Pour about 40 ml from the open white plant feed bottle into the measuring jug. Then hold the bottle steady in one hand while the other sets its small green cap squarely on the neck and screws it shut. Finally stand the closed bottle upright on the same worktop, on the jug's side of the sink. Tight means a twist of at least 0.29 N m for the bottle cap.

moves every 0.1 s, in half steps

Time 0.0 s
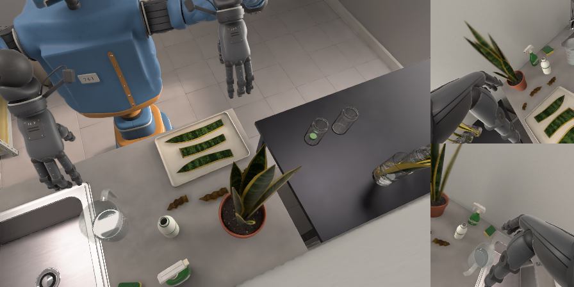C562 R414642314500600500527500404096t517487622i529606624m506607625r482607621e335624348 L507639374500600500473500596096t517513622i529394623m506393625r482393621e527637453

R497498503 L497496503
hold
R499498502501500498500
R503500503502502494500
R509504505505504491500 L496498501
R512506508505504489500
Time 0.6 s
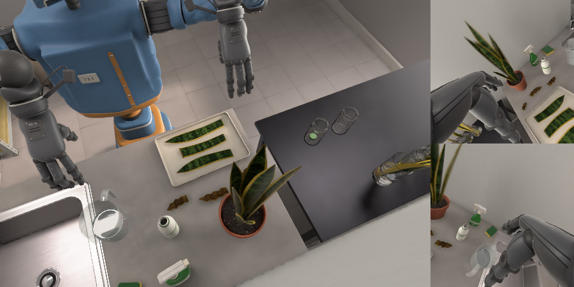C562 R416642315503600502526501403096t517487622i529606624m506607625r482607621e336625348 L507639374500600500473500596096t517513622i529394623m506393625r482393621e527637453

R518506510509504486500e503506499
R522508511510506482500e501506498
R526508512513508479500e503508497
R529510515516508476500e504512495
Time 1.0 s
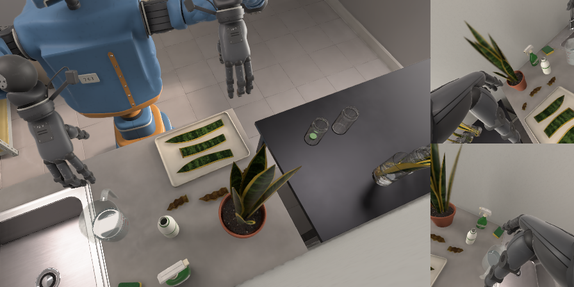C562 R422644317516598509522506403096t517487622i529606624m506607625r482607621e336626347 L507639374500600500473500596096t517513622i529394623m506393625r482393621e527637453

R533510516518510474500e506514495
R536510519522514471500e506514495
R540510521524516470500e504518495
R541508523527516467500e504520493
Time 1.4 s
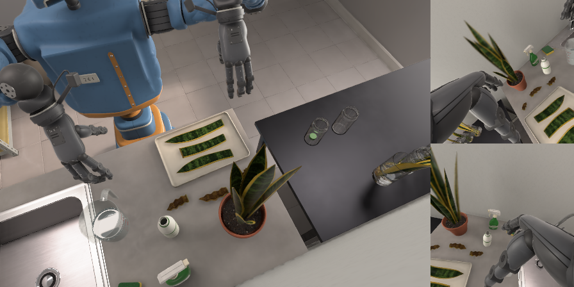C562 R431647321537590522515517403096t517487622i529606624m506607625r482607621e336629346 L507639374500600500473500596096t517513622i529394623m506393625r482393621e527637453

R542504526532518466500e504518495
R542504526536520465500e506524494
R544502526540520464500e506526494
R544498526547522464500e504524495
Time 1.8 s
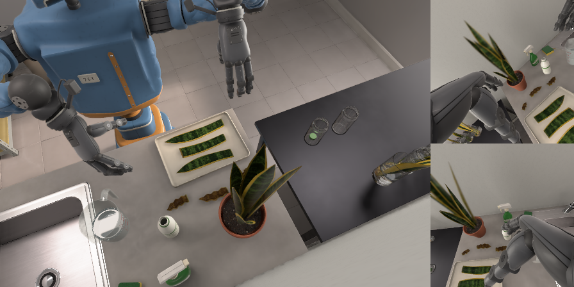C562 R442648327563569536508540409096t517487622i529606623m506607625r482607621e337634345 L507639374500600500473500596096t517513622i529394623m506393625r482393621e527637453

R542494528551526463500e504522495
R540492527555526465500e504524495
R537490524559528466500e504526495
R535488521565528466500e506532494
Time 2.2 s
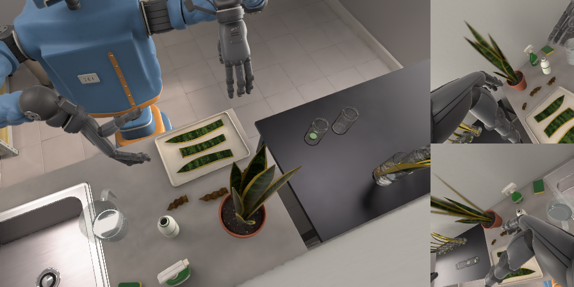C562 R453645332584532543507572431096t517487622i529606623m506607625r482607621e338639344 L507639374500600500473500596096t517513622i529394623m506393625r482393621e527637453

R534486519571528468500e504530495
R531484516575528469500e506532495
R526484510580528472500e508536496
R523484507584528474500e509532497
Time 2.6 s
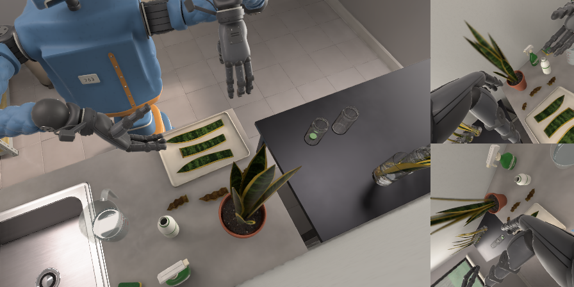C562 R461641335595490529517596478096t517487622i529606623m506607625r482607621e339646343 L507639374500600500473500596096t517513622i529394623m506393625r482393621e527637453

R520484504587526475500e507530498
R515490500591524478500e507536498 L497498503
R513490493594522479500e509536499
R511492491597520478500e504532499
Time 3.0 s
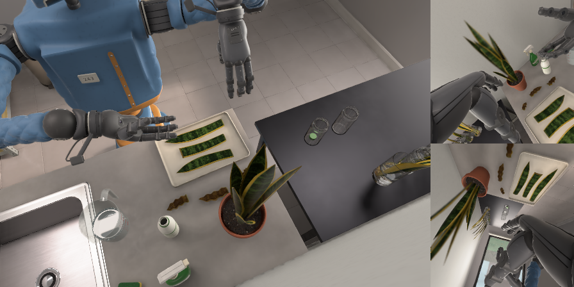C562 R465638333594465494534586539096t517487622i529606623m506607625r482607621e340652343 L507639374500600500473500596096t517513622i529394623m506393625r482393621e527637453

R509494490599518478500e508536500
R507494490599516478500
R505494489599514476500
R504498489600512474500
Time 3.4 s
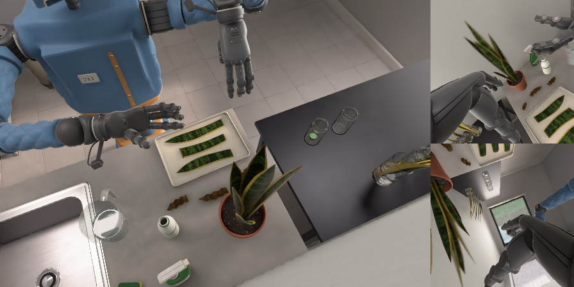C562 R467637329585470456552531580096t517487622i529606623m506607625r482607621e340658343 L507639374500600500473500596096t517513622i529394623m506393625r482393621e527637453

R503496490601510473500
R501498490599510470500
R498500487596508467500e511534505
R494504486595506464500e513536506
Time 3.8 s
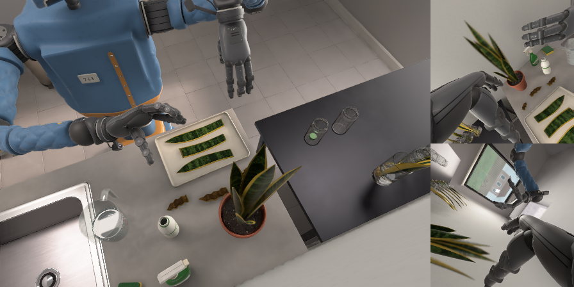C562 R468639325577495436557458571096t517487622i529606623m506607625r482607621e342664343 L507639374500600500473500596096t517513622i529394623m506393625r482393621e527637453

R490506484593506462500e513532506
R488512484592506461500e508530507
R484516483588506460500e510528507
R483522482584506459500e510528507
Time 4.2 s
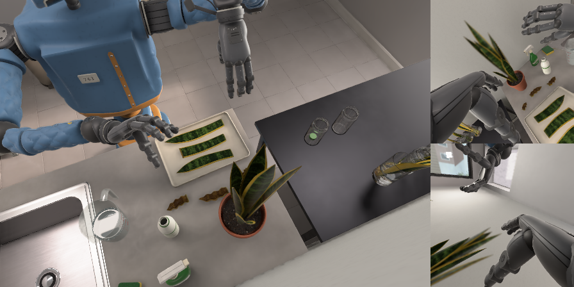C562 R466643321576519438539410521096t517487622i529606623m506607625r482607621e343670345 L507639374500600500473500596096t517513622i529394623m506393625r482393621e527637453

R479526481578508459500e510526507
R476530482574510458500e508522507
R474532483571510459500e508520507
R474536483567512460500e508520507
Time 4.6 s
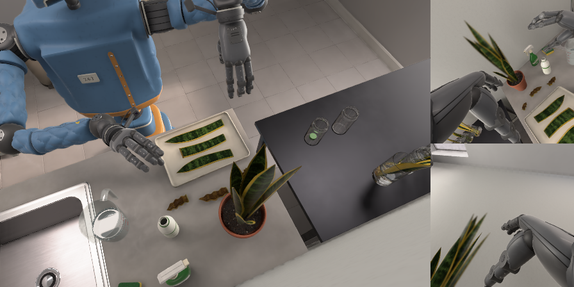C562 R462650317580528447509407464096t517487622i529606623m506607625r482607621e345675346 L507639374500600500473500596096t517513622i529394623m506393625r482393621e527637453

R471538485562514461500e508518507
R468540488556516461500e508518507
R468538490552518462500e506516506
R467540492547518464500e506516506
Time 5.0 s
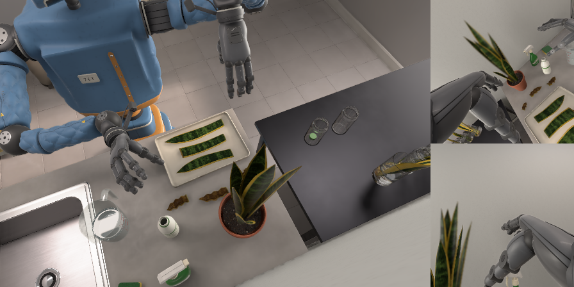C562 R456659314582527450478434429096t517487622i529606623m506607625r482607621e346679348 L507639374500600500473500596096t517513622i529394623m506393625r482393621e527637453

R466538494544518467500e506514506
R467538498539518470500e506514506
R468536501534518473500e506512506
R468534501530518476500e505510506
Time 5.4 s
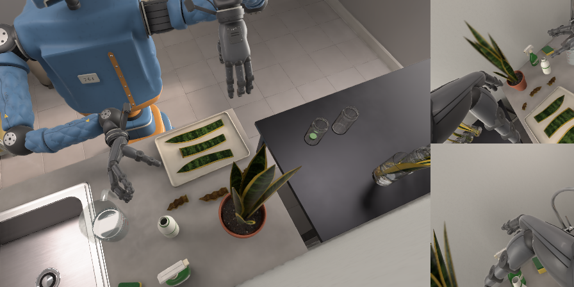C562 R449668312581524446456465418096t517487622i529606623m506607625r482607621e347682349 L507639374500600500473500596096t517513622i529394623m506393625r482393621e527637453

R468530503525518479500e505510506
R472528504523518480500e505512506
R474524504520516483500e505508504
R478520504515514486500e503504503
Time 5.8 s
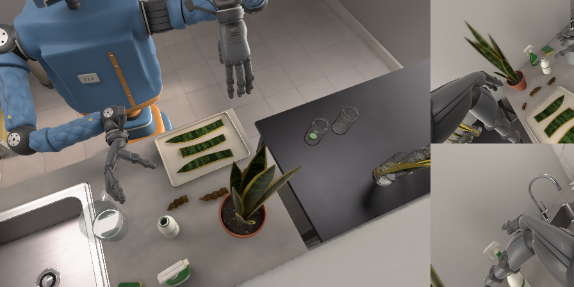C562 R443675312577522440442488420096t517487622i529606623m506607625r482607621e347684350 L507639374500600500473500596096t517513622i529394623m506393625r482393621e527637453

R480516504512512487500e503504503
R482514505511510491500e503504503
R486510504508506494500e502504501
R491504503504504495500e502502501
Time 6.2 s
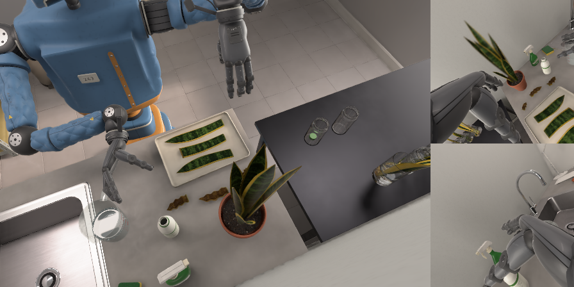C562 R440678313574521437435499424096t517487622i529606623m506607625r482607621e348685350 L507639374500600500473500596096t517513622i529394623m506393625r482393621e527637453

R493500502
hold
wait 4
R495494503
hold
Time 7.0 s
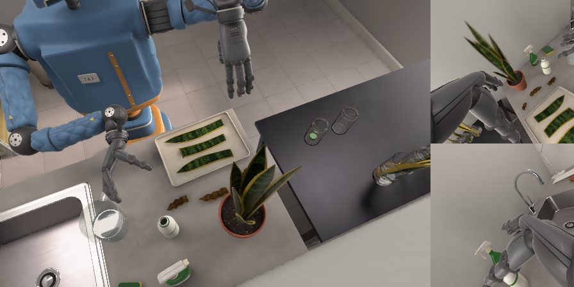C562 R440679313574521436435500424096t517487622i529606623m506607625r482607621e347685350 L507639374500600500473500596096t517513622i529394623m506393625r482393621e527637453

R495496503
hold
hold
hold
R497504501e508538515 L497504501e503518484
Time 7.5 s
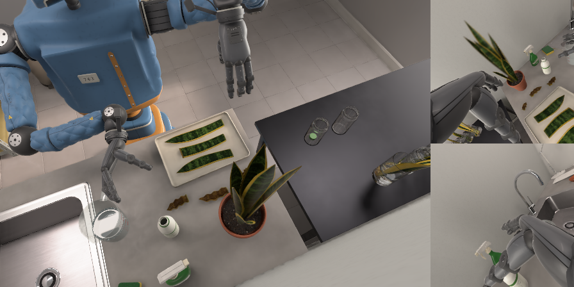C562 R439678313574521436435499424096t517487622i529606623m506607625r482607621e347685350 L507639374500600500473500596096t517513622i529394623m506393625r482393621e527637453

R497512501e509564524 L497512501e504540472
R497522501e508556515 L498520499e504550466
R497522501e506536502 L496522501e502552467
R496524501e504530495 L495524503e502552467
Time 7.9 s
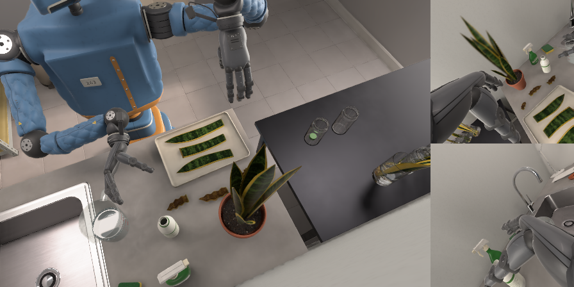C562 R439684313574521436435500424096t517487622i529606623m506607625r482607621e348697353 L507644373500600500473500596096t517513622i529394623m506393625r482393621e528647447

R496520501e504526495 L495522503e501548469
R497516503e503520497 L495516503e499542470
R497508503e504512499 L497506503e498532472
R497500503 L497500503e500516479
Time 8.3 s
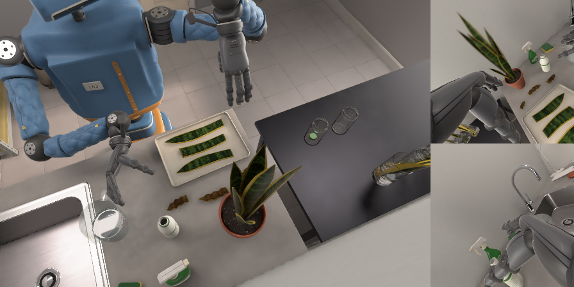C562 R439687313574521436434499424096t517487622i529606623m506607625r482607621e349701352 L507647374500600500473500596096t517513622i529394623m506393625r482393621e528656442

Le499506491
hold
hold
hold
R503504497500502500500t500504501i500496501m500495500r500495500
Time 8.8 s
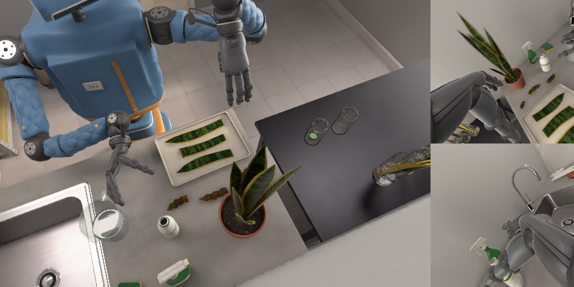C562 R439687313574521436434500425096t517487622i529606624m506607625r482607621e349701352 L507648374500600500473500596096t517513622i529394623m506393625r482393621e528657441

R509512492
R519522485501502498500i500496501m500495500r500495500
R527530479503504499500t500504501m500499500r500496500
R533540475t500510502i500495501m500499500
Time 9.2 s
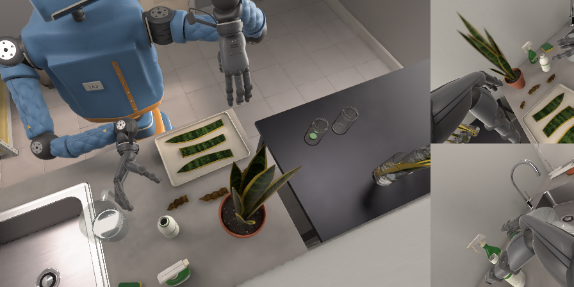C562 R445693309572521434433501426092t517493623i529601625m506602625r483600621e353703354 L507648374500600500473500596096t517513622i529394623m506393625r482393621e528657441

R534546473500502500500t500503500i500498500m500498500e530498511
R526552477t500505501i500498500e524488503
R519554481t500510501i500495501m500496500e518492503
R509556486t500498500i500500499m500499500e512506508
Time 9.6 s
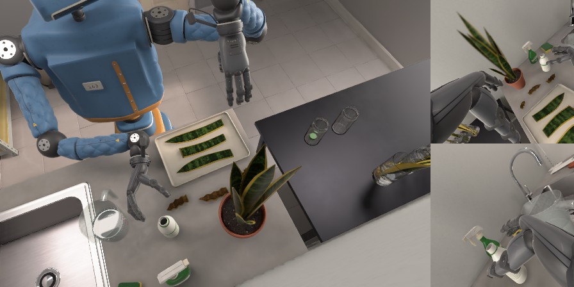C562 R451705303572521433432500427078t517502625i528596626m506599625r483599621e358702356 L507648374500600500473500596096t517513622i529394623m506393625r482393621e528656441

R503556490i500501499e507514511
R500550492
R500542494t500497499
R499530496500498500500
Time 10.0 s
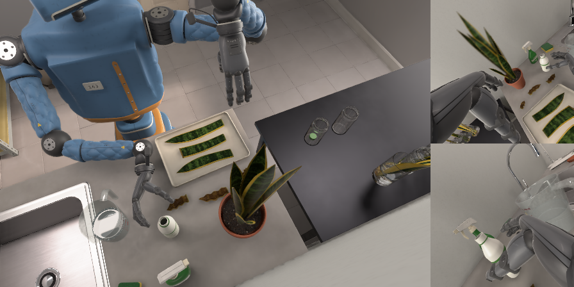C562 R452716301572521434432501427087t517495624i528598624m506599625r483599621e359705358 L507648374500600500473500596096t517513622i529394623m506393625r482393621e528657441

R499518497
R498508499
hold
hold
R497496503
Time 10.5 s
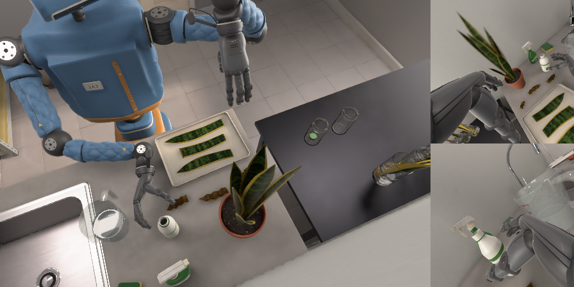C562 R452718301572521434433500426087t517495624i528598624m506599625r483599621e359706359 L507648374500600500473500596096t517513622i529394623m506393625r482393621e528657441

hold
hold
R499500496500498500500t500503500i500496500m500497500r500498500
R503506490500496500500t500504501i500497501m500499500r500495500
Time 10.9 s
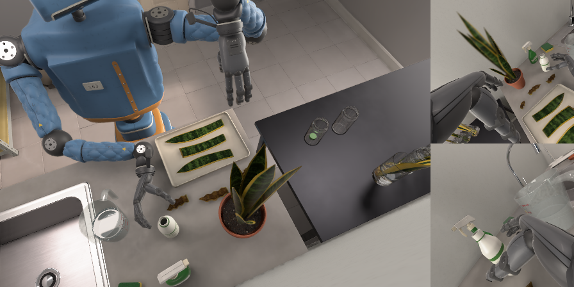C562 R452719301573521435433500426086t517496624i528597624m506598625r483598621e359706359 L507648374500600500473500596096t517513622i529394623m506393625r482393621e528657441

R509512484500492500500t500513501i499492501m500496500
R513516479500488500500t500501500i500499500m500499500e504508508
R517520474500484500500t500508500i500495500m500497500e507512513
R520524470500484500500t500496499i500502499e512512514
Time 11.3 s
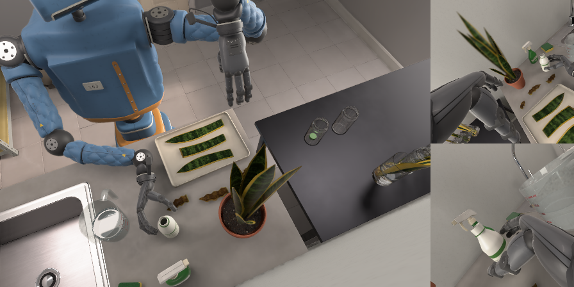C562 R456723296578521441440501420075t517503624i528592625m506596625r483594621e359708360 L507648374500600500473500596096t517513622i529394623m506393625r482393621e528656441

R519520472500486500500i500502500e517506514
R517518480500488500500e519504514
R512508487500492500500e515502511
R506506494500494500500e512502508
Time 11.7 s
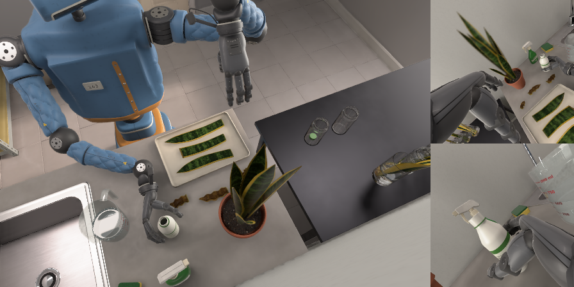C562 R460727291583521448447500415078t517500624i528594625m506594625r483594621e363709363 L507648374500600500473500596096t517513622i529394623m506393625r482393621e528657441

hold
R497498501
hold
Rt500505500i500496500m500495500r500495500
hold
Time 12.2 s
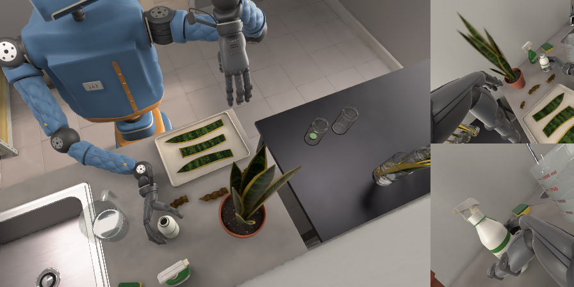C562 R461728291584521449448500414076t517501624i528593625m506593625r483593621e363709364 L507648374500600500473500596096t517513622i529394623m506393625r482393621e528656441

Rt500505500i500496500m500495500r500495500
Rt500505500i500496500m500495500r500495500
Rt500505500i500496500m500495500r500495500
Rt500505500i500496500m500495500r500495500
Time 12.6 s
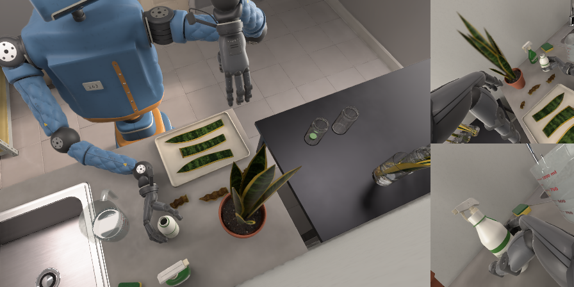C562 R461728291584521449448500415063t517507624i527587625m506586625r484586621e363709364 L507648374500600500473500596096t517513622i529394623m506393625r482393621e528656441

Rt500505500i500496500m500495500r500495500
Rt500504500i500496500m500495500r500495500
Rt500504500i500496500m500495500r500495500
Rt500504500i500495500m500495500r500495500
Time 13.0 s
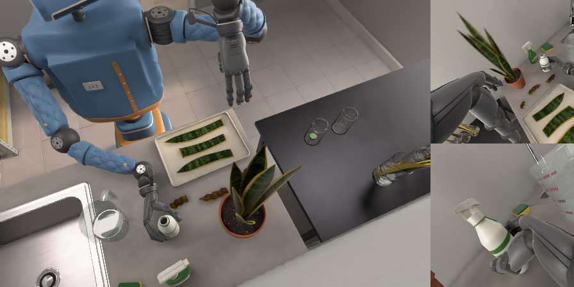C562 R461728291584521449448500415052t517513624i527582625m506580625r484580621e363709364 L507648374500600500473500596096t517513622i529394623m506393625r482393621e528656441

Rt500504500i500495500m500495500r500495500
Rt500504500i500495500m500495500r500495500
Rt500499500i499495500m500495500r500500499
Ri499495500m500501500r500501500
